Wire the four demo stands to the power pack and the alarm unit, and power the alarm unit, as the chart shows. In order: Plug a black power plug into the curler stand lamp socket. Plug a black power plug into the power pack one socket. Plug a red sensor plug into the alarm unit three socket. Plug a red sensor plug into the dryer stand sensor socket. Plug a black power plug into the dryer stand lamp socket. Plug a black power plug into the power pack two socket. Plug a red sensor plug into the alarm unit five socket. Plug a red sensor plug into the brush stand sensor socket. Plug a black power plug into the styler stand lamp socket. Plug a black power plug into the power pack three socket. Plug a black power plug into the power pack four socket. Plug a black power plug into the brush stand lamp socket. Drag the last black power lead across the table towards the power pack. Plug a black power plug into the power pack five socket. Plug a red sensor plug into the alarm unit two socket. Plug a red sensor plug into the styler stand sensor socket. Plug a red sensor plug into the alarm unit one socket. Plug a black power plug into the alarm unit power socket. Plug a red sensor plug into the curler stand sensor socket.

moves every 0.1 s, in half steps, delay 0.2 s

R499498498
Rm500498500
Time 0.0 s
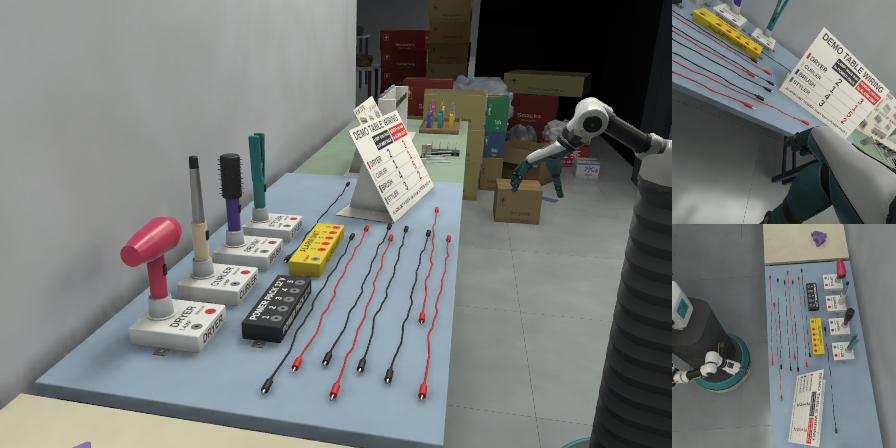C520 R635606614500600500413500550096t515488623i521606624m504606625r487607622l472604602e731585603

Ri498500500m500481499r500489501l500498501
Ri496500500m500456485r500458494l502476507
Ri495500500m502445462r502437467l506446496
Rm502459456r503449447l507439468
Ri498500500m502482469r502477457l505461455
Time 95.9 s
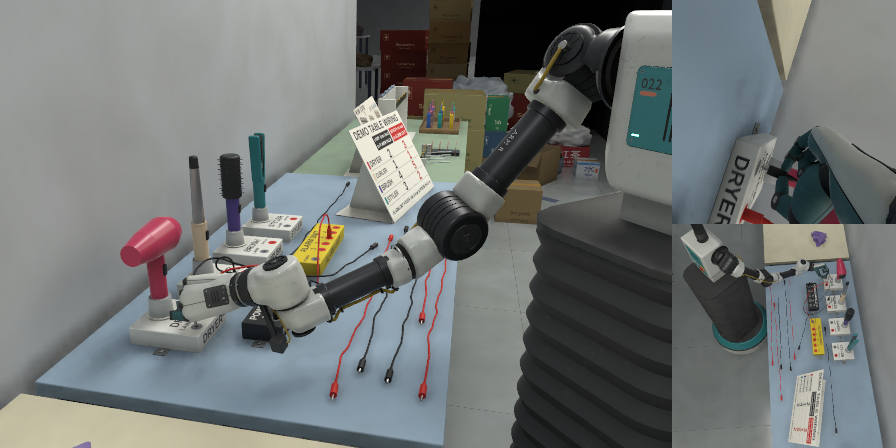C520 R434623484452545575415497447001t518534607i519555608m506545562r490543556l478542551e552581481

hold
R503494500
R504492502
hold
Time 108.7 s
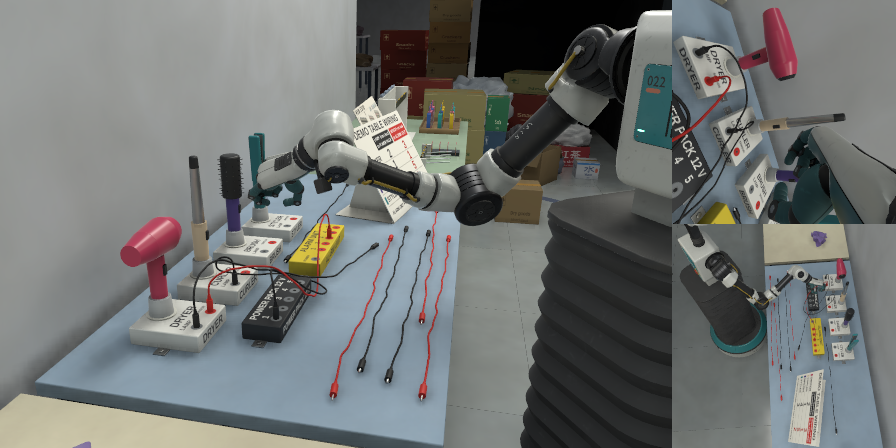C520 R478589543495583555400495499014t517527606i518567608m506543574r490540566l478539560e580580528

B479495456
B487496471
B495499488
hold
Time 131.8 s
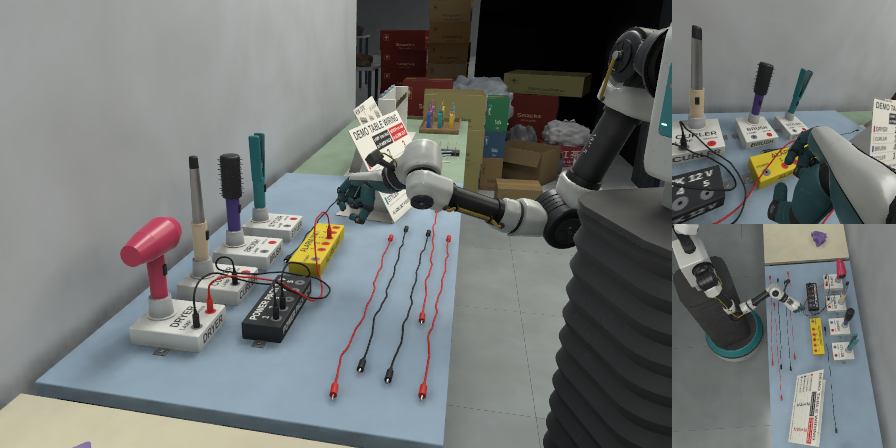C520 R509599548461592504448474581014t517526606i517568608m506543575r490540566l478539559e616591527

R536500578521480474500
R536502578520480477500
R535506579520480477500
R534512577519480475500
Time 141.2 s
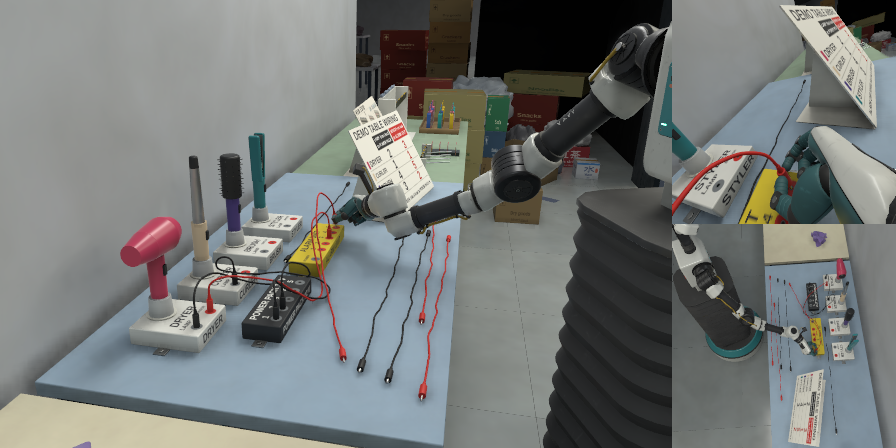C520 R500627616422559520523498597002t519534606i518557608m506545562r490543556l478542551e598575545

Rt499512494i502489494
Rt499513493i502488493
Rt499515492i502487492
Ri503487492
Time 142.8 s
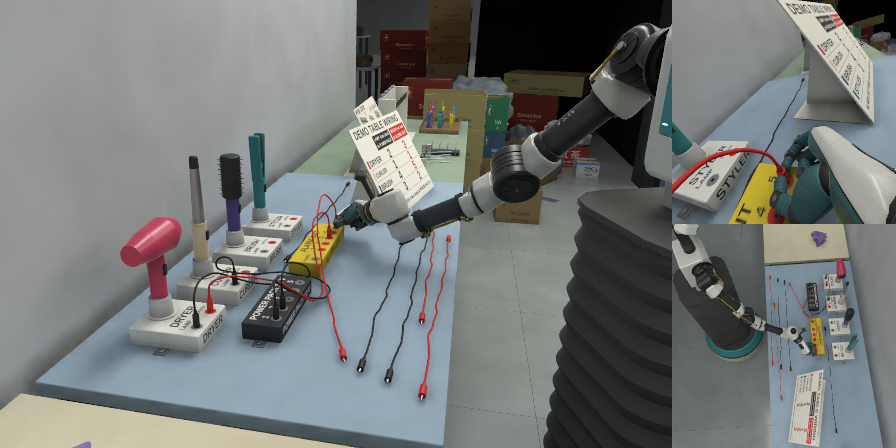C520 R501630615422559520523498597001t520535607i519557608m506545563r490543556l478542551e596575544

hold
hold
hold
R504502495
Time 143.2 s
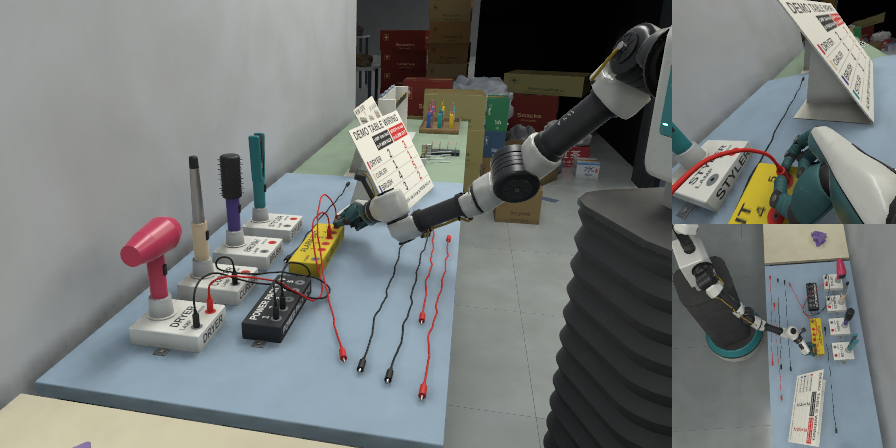C520 R501630615422559520523498597001t520535607i519557608m506545563r490543556l478542551e596575544

R502494496t501520487i503482488
R502492496t500507496i501493496
Rt500499500i500501500
R506492495t500497500i500503500
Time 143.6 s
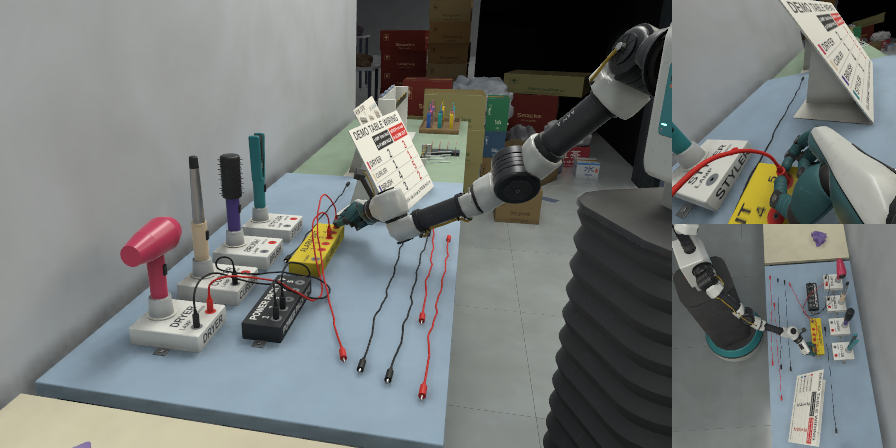C520 R501630615423560519523498597001t520534607i519557608m506545563r490543556l478542551e598576544

R506492495t501494502i500505500
R512484496t499494500i499507500m500499505r500498504l500499504
R516474495t499497499m500498507r500499504l500499503
R524464495499500496500t498500498i499503500m500499507r500498507l501498506
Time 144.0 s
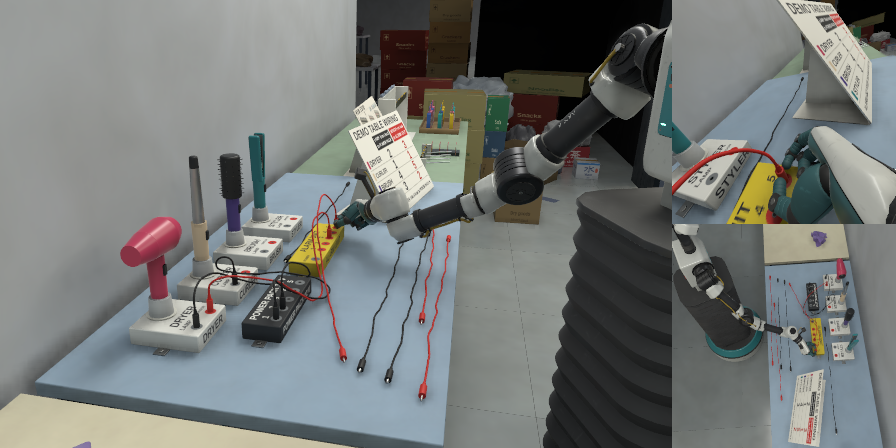C520 R502629615423560519523498597009t520529608i519562608m506544564r490542556l478541552e600577545

R526454491498498491500m500500506l500499503
R523442487497494482500i499500500r500500504l500500503
R521430484496492475500m500500503r500500502l500500502
R512416476497488470500r500500502
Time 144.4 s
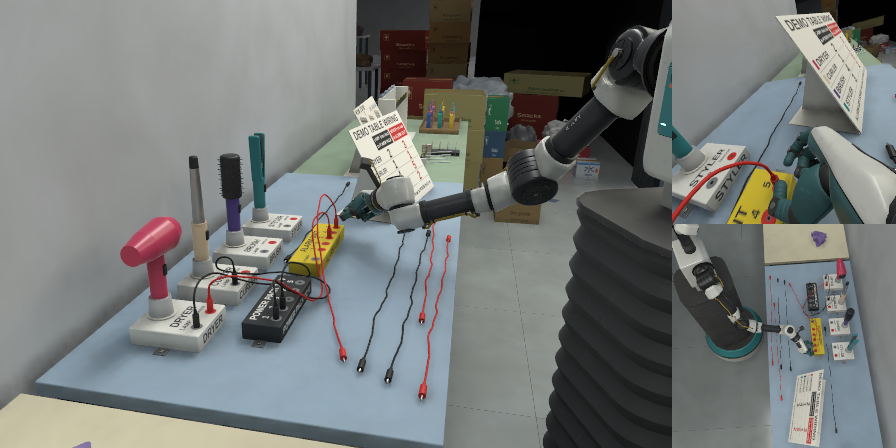C520 R506622614425564518522498597010t518529606i518565608m506543572r490540563l478540557e608578549

R506408468497484467500t499497500i499503500
R499404458496482465500i500503500r500500502l501500501
R492408453496482465500r500500501
R482410443499480476500
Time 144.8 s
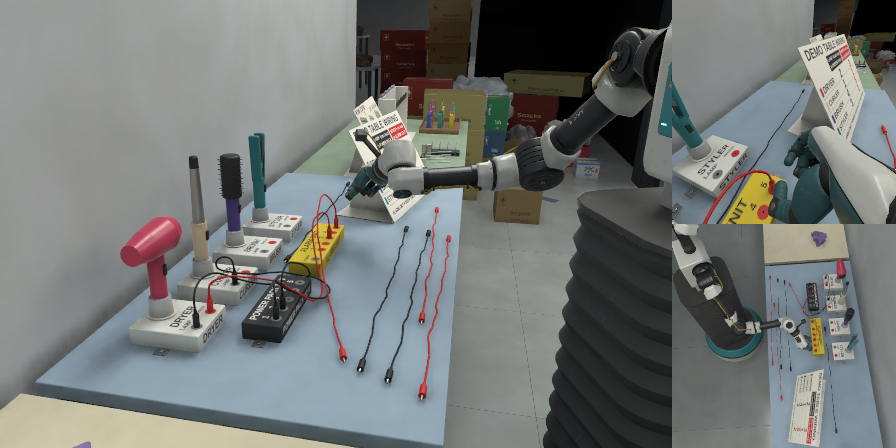C520 R509606608439579510513497599012t518528606i517566608m506543574r490540565l478539558e614573558

R475414431500478487500
R467424420501476494500
R462436413502476499500
R457452407501476502500
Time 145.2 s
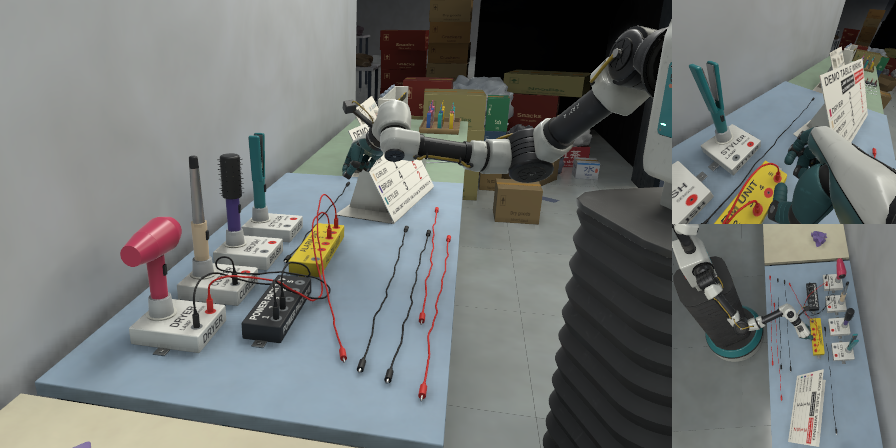C520 R506589595451587502497497600014t517526606i517568608m506543574r490540566l479540559e609569560

R454466407500476500500
R454480409500476500500
R458490419500480500500
R476498448501488502500
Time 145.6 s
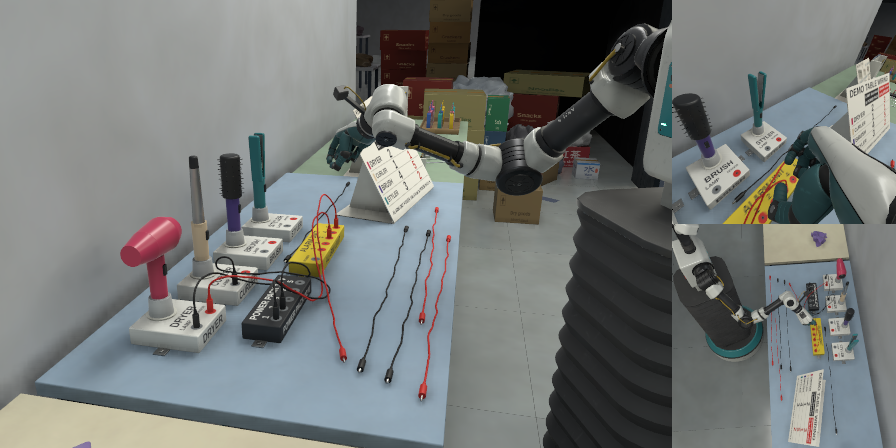C520 R496580576451587493480496598014t517526606i517568608m506543574r490540566l479540559e600573550

hold
hold
hold
hold
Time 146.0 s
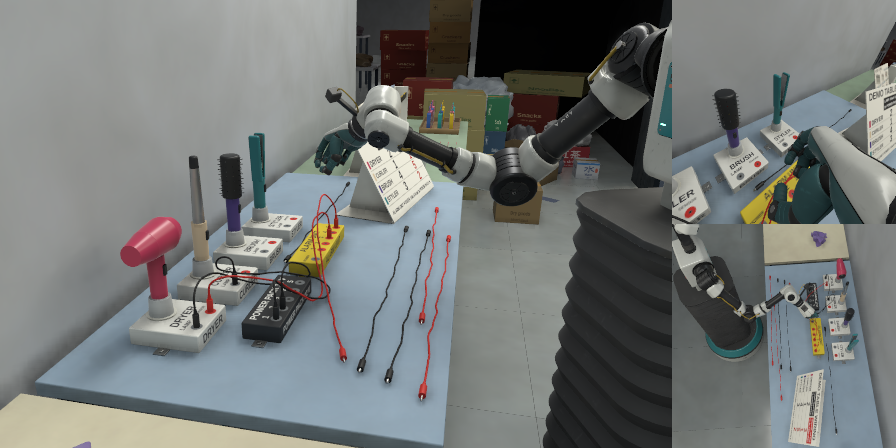C520 R492580568452587491473495596014t517526606i517568608m506543574r490540566l479540559e595576541

hold
B498498503
B495495507
B492492513
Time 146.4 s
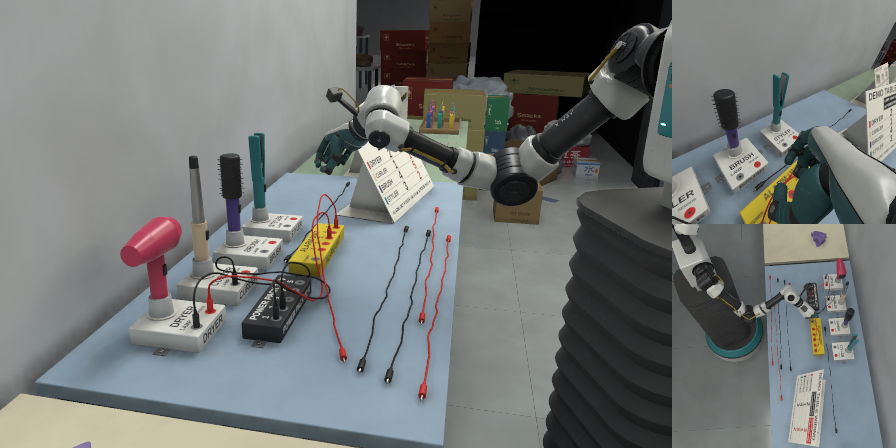C520 R492580568451587490473495596014t517526606i517568608m506543574r490540566l479540559e595576541

B489489518
B486485524
B483482529
B480479533
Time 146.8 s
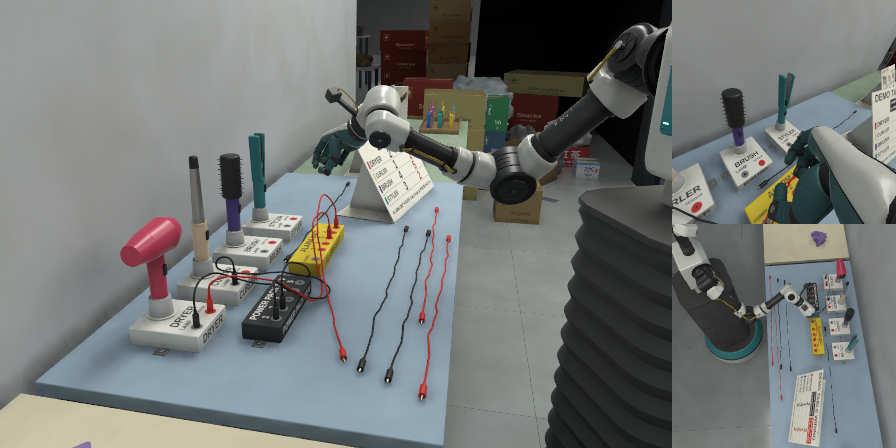C520 R490580565452587488468495594014t517526606i517568608m506543574r490540566l479540559e595576544

B478477537
B476474541
B473471546
B471469549
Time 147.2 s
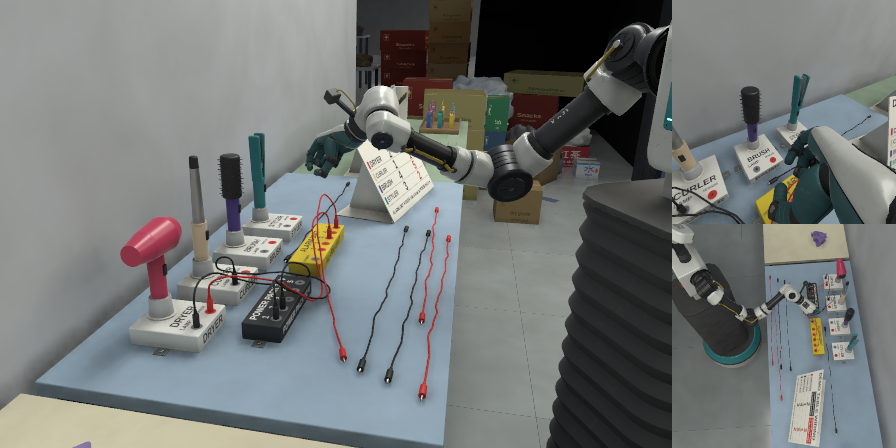C520 R487580558454587483458495590014t517526606i517568608m506543574r490540566l479540559e593576549

B471468550
B470467552
B469466554
B467464557
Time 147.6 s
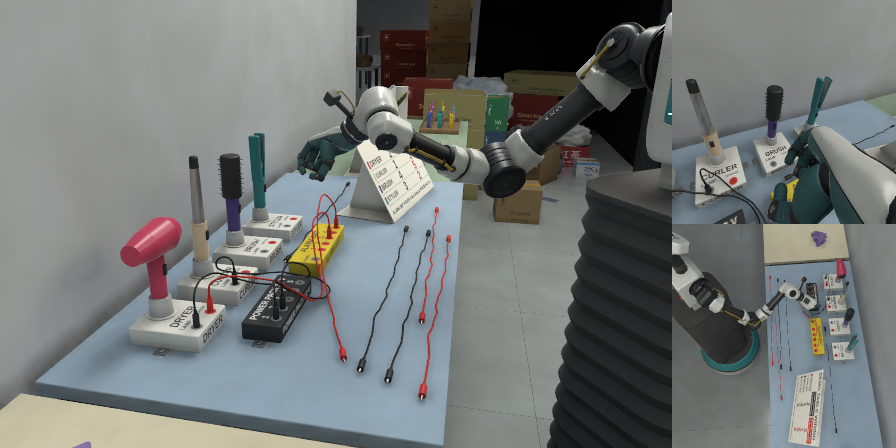C520 R485580551456587477446495584014t517526606i517568608m506543574r490540566l479540559e591576554

B467463557
B467464557
R503496500 B468465556
B469466554
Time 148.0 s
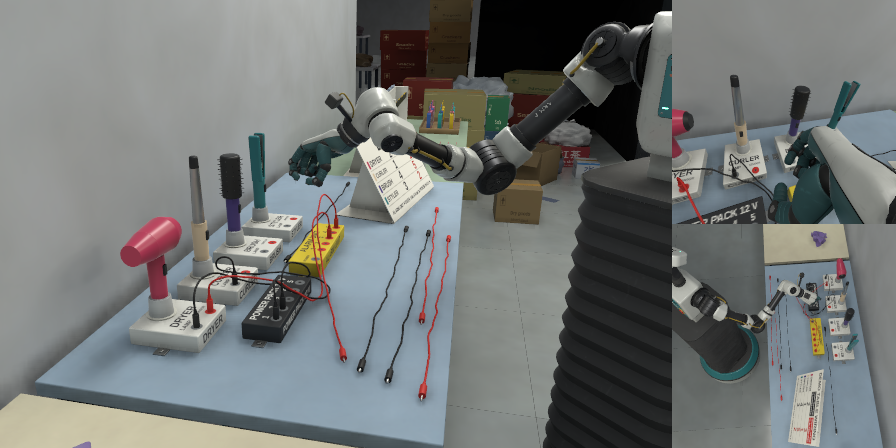C520 R483580540461587470433495574014t517526606i517568608m506543574r490540566l479540559e587576561

B469466553
B470467551
B471469549
B474472545
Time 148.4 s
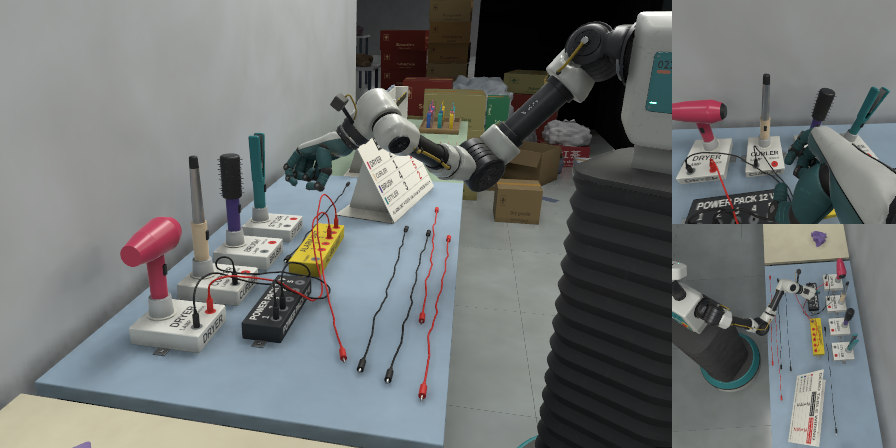C520 R483580529466587464422495562014t517526606i517568608m506543574r490540566l479540559e583576567

B475473542
B478476537
B480479534
B483483529
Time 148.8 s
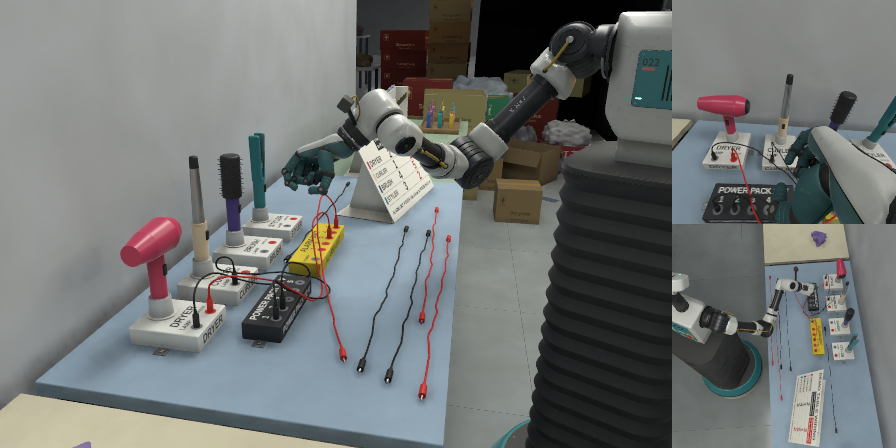C520 R485580520472587459413495550014t517526606i517568608m506543574r490540566l479540559e577576573

B486485524
B489488518
B492492513
B495496508
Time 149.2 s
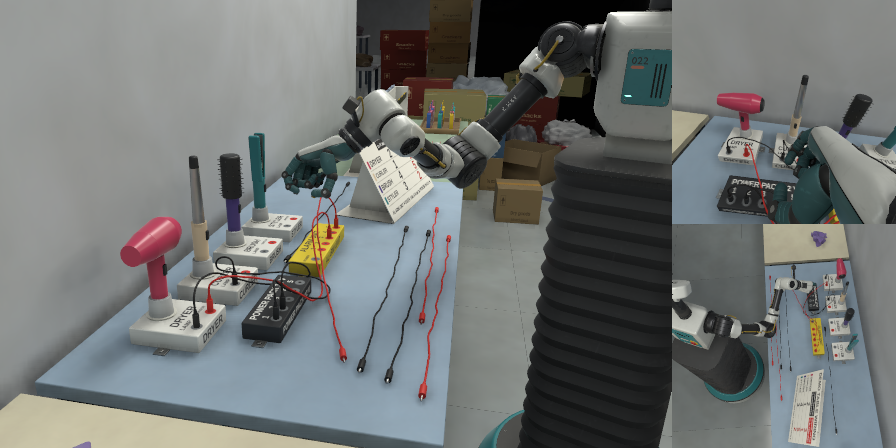C520 R486580516475587457410495543014t517526606i517568608m506543574r490540566l479540559e574576575

hold
hold
hold
hold
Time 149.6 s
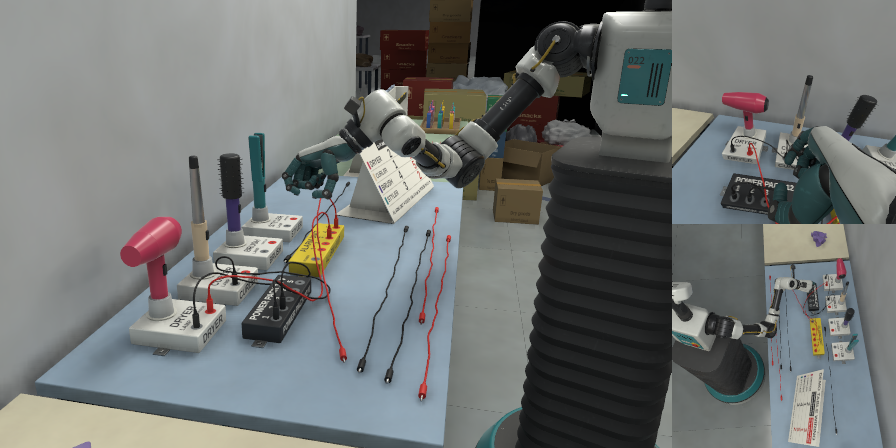C520 R487580514475587457409495542014t517526606i517568608m506543574r490540566l479540559e574576575

hold
hold
hold
hold
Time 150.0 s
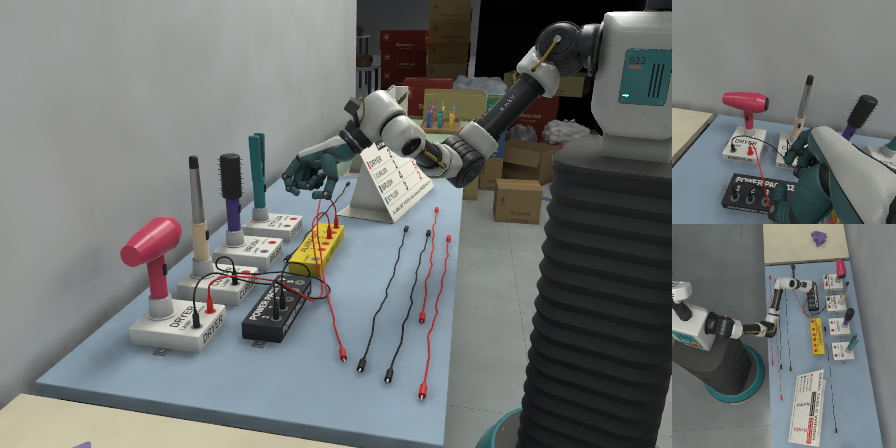C520 R486580514476587457409495542014t517526606i517568608m506543574r490540566l479540559e573576575

R514496469500498500500
R527498437500496500500
R536508415500490500500
R539522413500484500500
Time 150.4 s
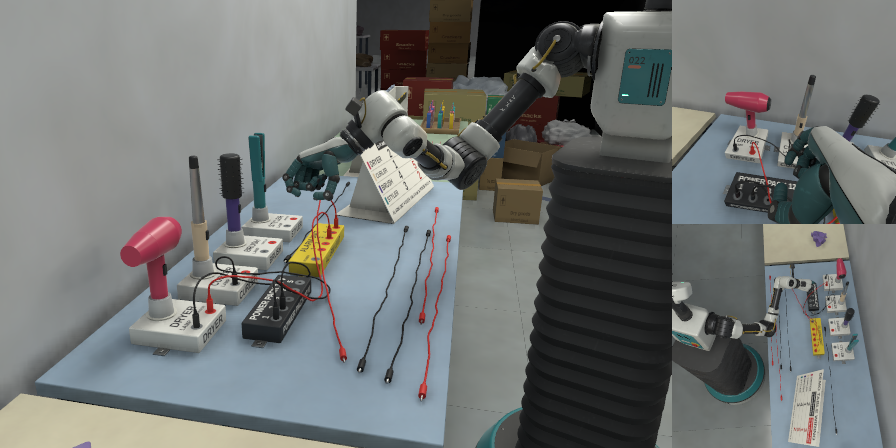C520 R488580511476587456409496541014t517526606i517568608m506543574r490540566l479540559e574576573

R539538415500480497500
R535550423500480497500
R531562431499478498500
R530572437499476498500
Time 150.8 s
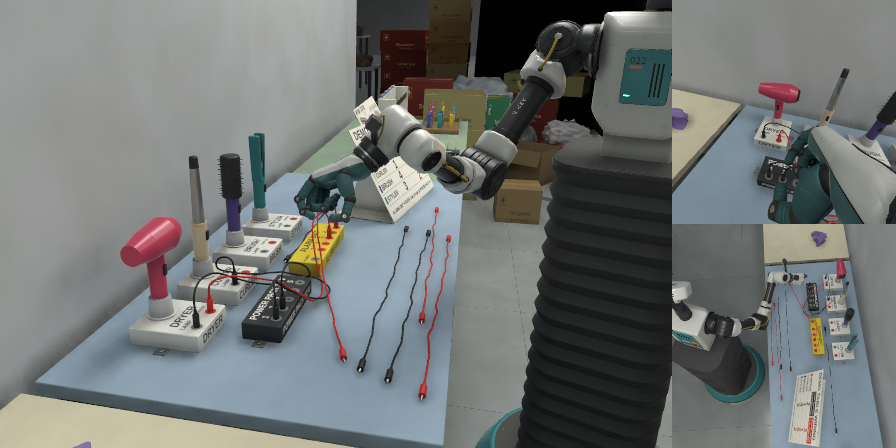C520 R495586493483587455405497530014t517526606i517568608m506543574r490540566l479540559e582578558

R525580446499476498500
R522584453499478498500
R519588463499478498500
R517592470499478498500
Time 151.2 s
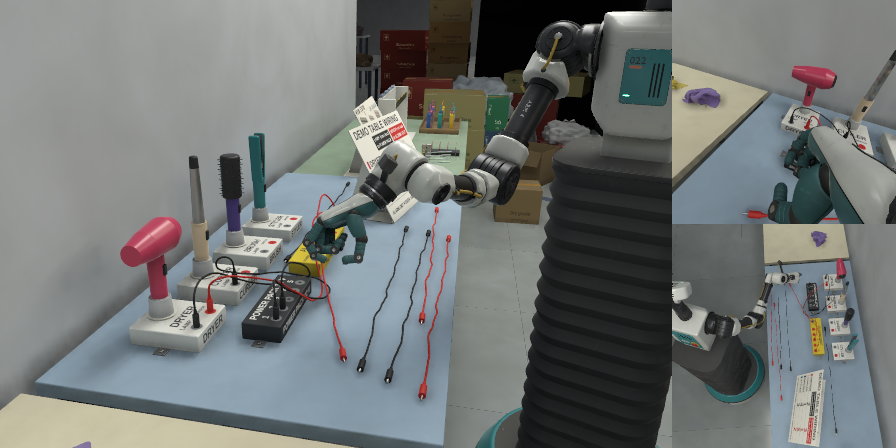C520 R501605478493588452401499512014t517526606i517568608m506543574r490540566l479540559e589580552

R512598476500478500500
R510598483500480500500
R506586491499484498500
R503570498499490498500
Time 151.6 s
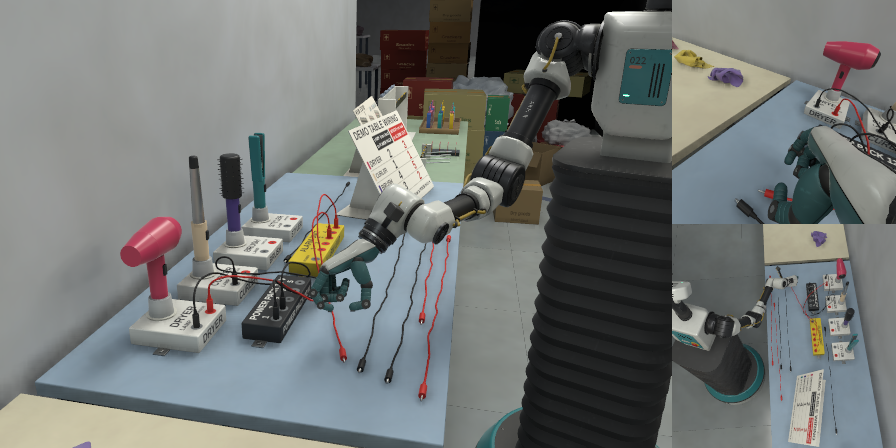C520 R504623473500588452400499498014t517526606i517568608m506543574r490540566l479540559e590580550

R500548500498494501500
R501532502
R503512500
hold
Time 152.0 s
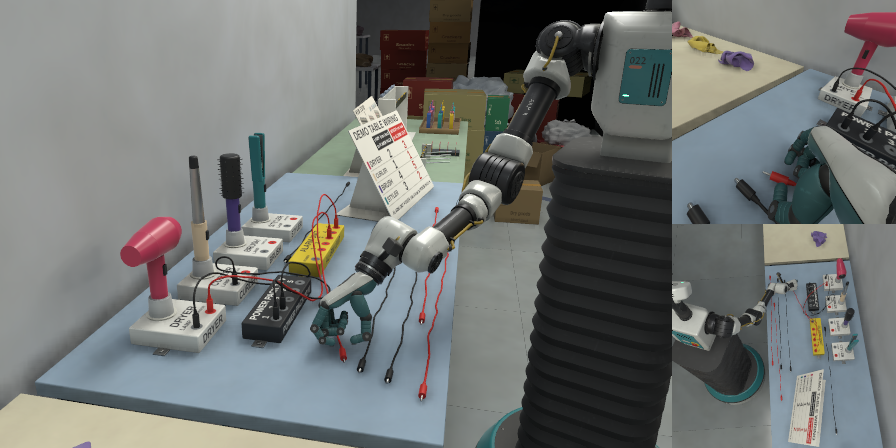C520 R504637472504587451400500491014t517526606i517568608m506543574r490540566l479540559e589578547

hold
R501496502
hold
R501496502
R501502502
R498510504502502499500
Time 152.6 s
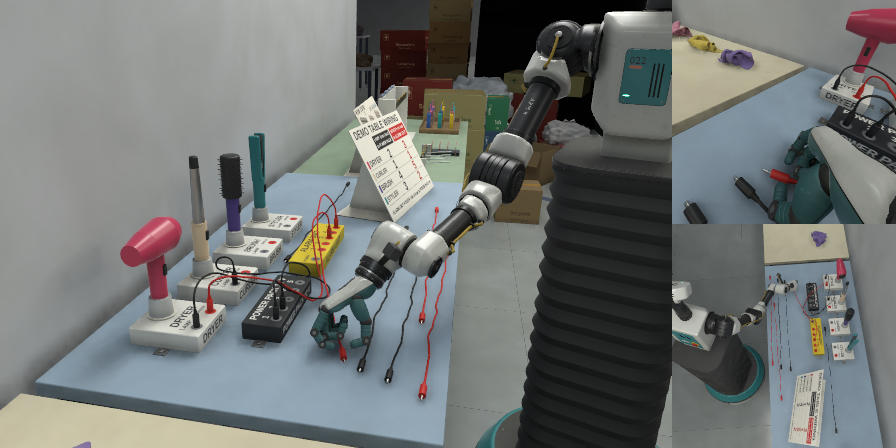C520 R504638472504587451400500491014t517526606i517568608m506543574r490540566l479540559e588578546

R498514504
R501512504
R502508503
hold
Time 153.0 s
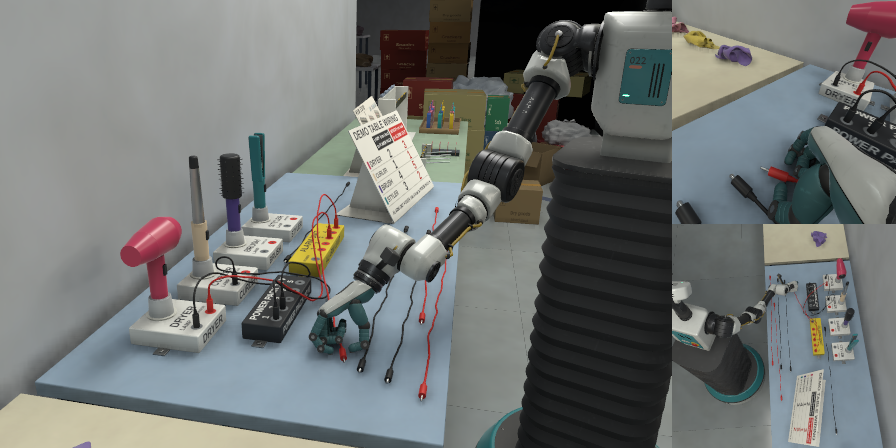C520 R504641473504588452400501492014t517526606i517568608m506543574r490540566l479540559e588576545

R504502502
hold
Ri499500500
Rt500505500i500495500
hold
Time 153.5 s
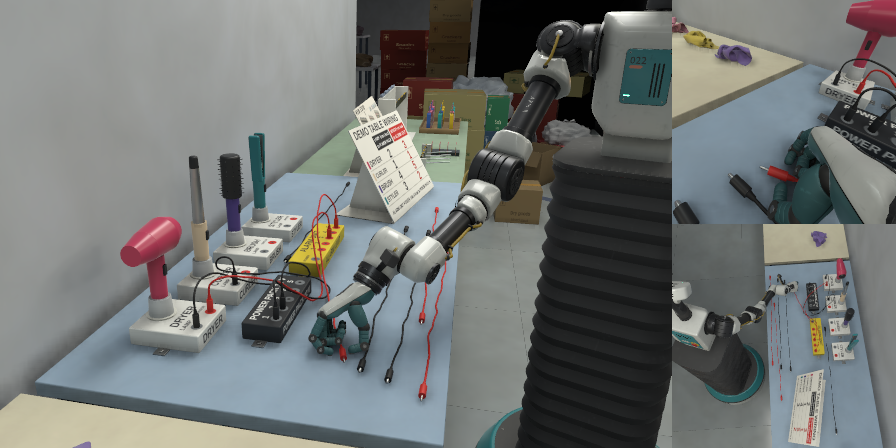C520 R503642473504587452400500492014t517526606i518568608m506543574r490540566l479540559e587576544

hold
Ri501495500
hold
Rt500502500i501495500
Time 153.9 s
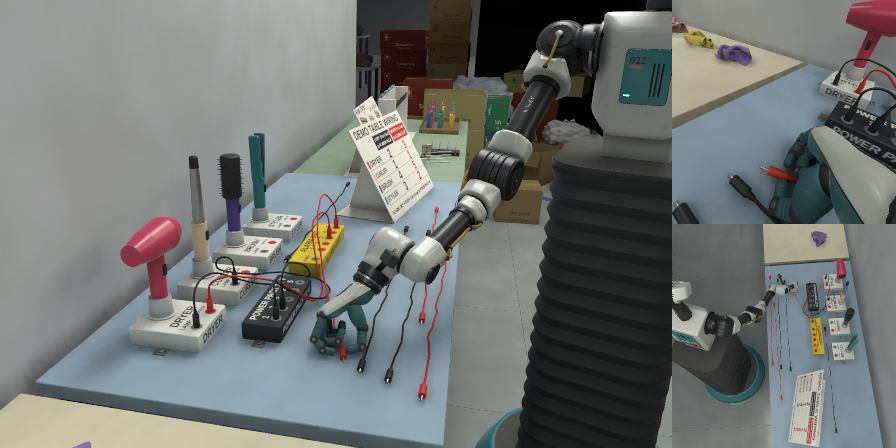C520 R503642473504587452400500492008t518531606i518563607m506543574r490540566l479540559e587576544

Rt500503500i500496500
Ri500496501
Ri500498501
Ri500499499
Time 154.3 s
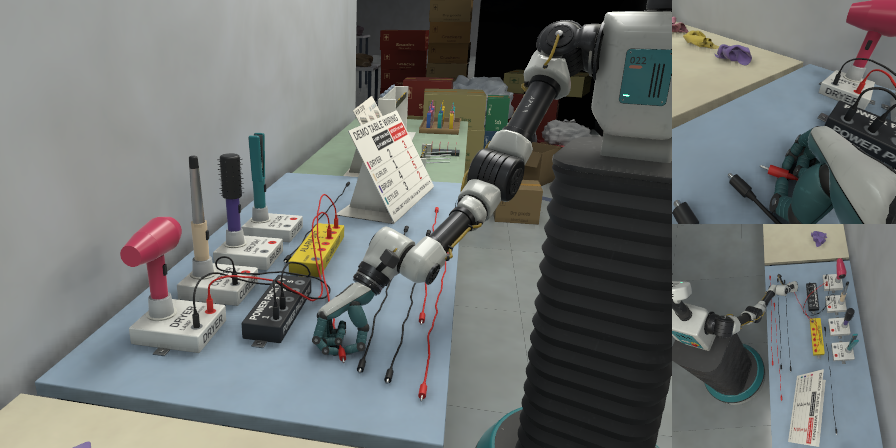C520 R503642473504587452400500492002t518533606i519557608m506543574r490540566l479540559e587576544

Rt500503498i500496497m500500497r500500497l500500498
Rt500506497i501495497
Rm500500497r500500497l501500497
Rt500506498i501494498m500500497r500500497
Rm500500497l501500498
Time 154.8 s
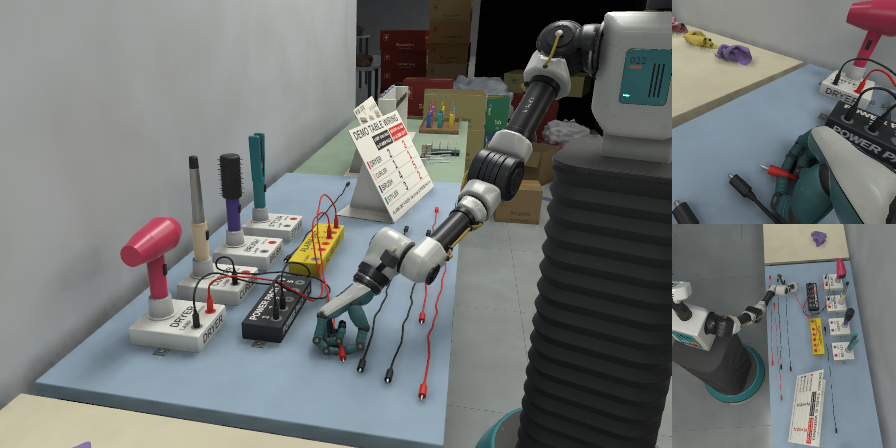C520 R503642473504588452400500492001t518534605i519557607m506543572r490540564l479540558e587576544

Ri501493498m500500497r500500497l500500498
hold
Rt500506497i501494497m500500497r500500497l500500498
R504494502t501510495i502490495m500500497l500501498
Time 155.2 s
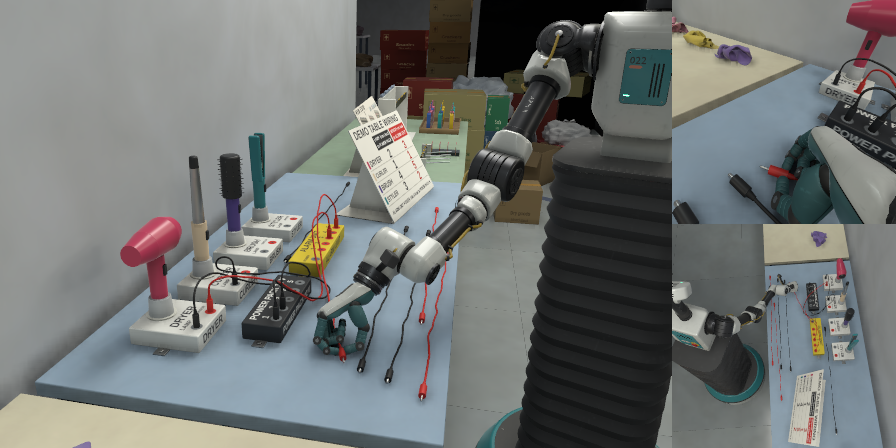C520 R503642473504587452400500492000t518534606i519556607m506543568r490540560l479540554e587576544

R503482500t501514492i502487492r500501498
R500462503501500502500t501513493i502488493m500501498r500501498l500501499
R498444504504500502500t501510495i500491495m500501498l500501499
R500426510511496504500t501507497i500493497r500501499l500501499
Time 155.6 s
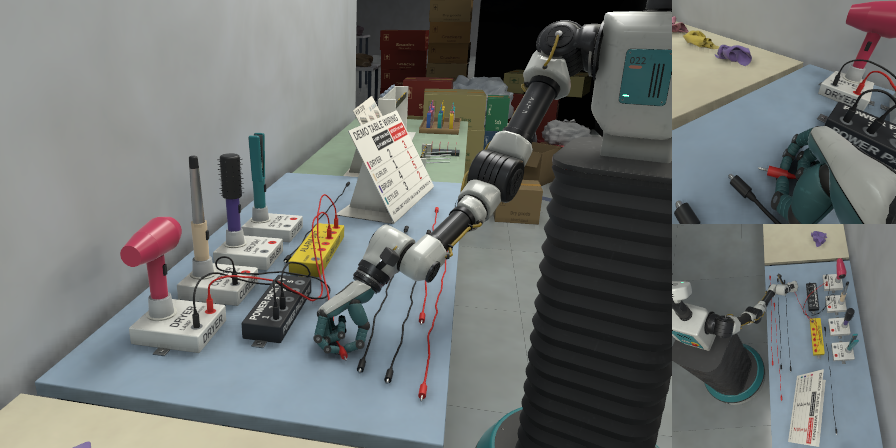C520 R503640473504588452400500492000t518534606i521556608m506543565r490541558l479541552e588576545

R498408517516494508500m500501499l500501499
R494396525520492510500t501509496i501491495r499501499
R488394534523492510500t501511495i502490494r499501499
R484398545524490512500t501512494i502489493
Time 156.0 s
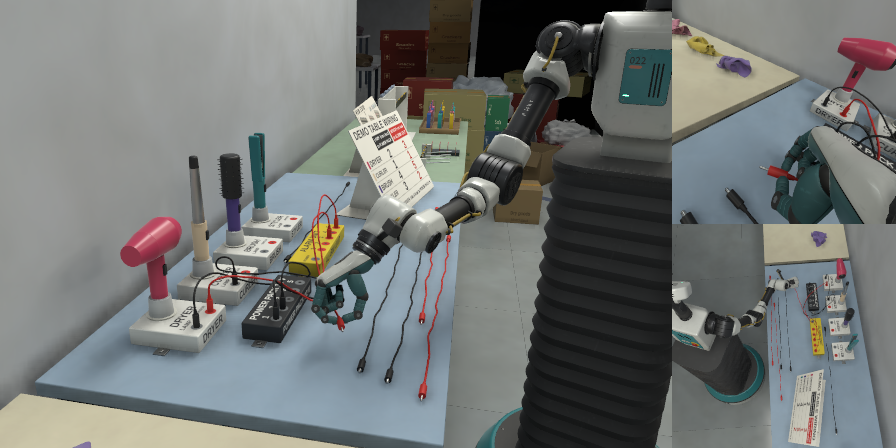C520 R502624476501591460401497489001t518534606i519556608m506545563r490542557l478542551e588579549

R481402555525490513500t502514493i503487492
R480408563528488514500t502515492i501486491r500501500
R476414568528488514500t502516491i500485490
R473424573528490514500
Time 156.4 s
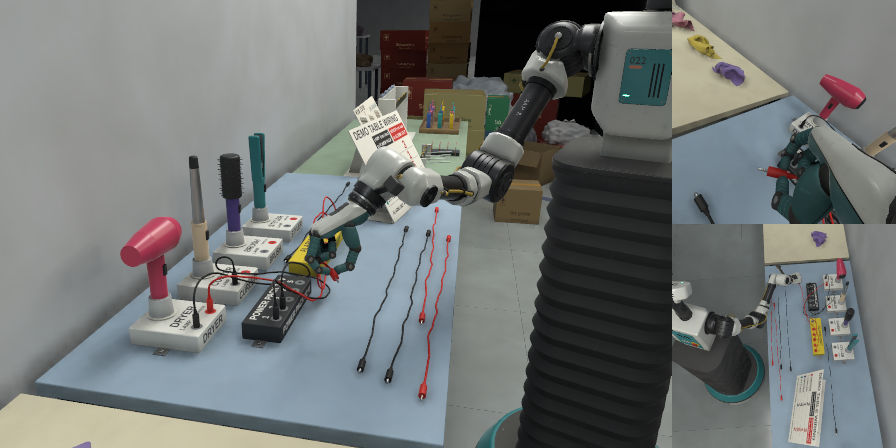C520 R498605486495597476402491482001t518535606i520556608m506545563r490542556l478542551e585579554

R470430580530490513500t502514492i503487491
R471438585531488514500t502515492i503486491
R470446590531488514500t501510495i502490494r500500499
R472456592531490514500t501507497i501493496
